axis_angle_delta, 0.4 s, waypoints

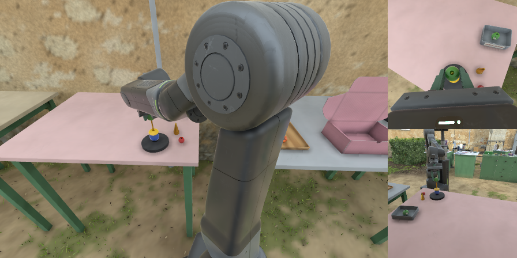R 376 424 149, 36 48 -80, 80 -60 0, 35. Base. Camera -90 35 510, 74 31 -59, 39 -92 0

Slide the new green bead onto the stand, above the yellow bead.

position: 0.0 0.0 -4.5; gripper: 2.9
base: 0.0 0.0 0.0
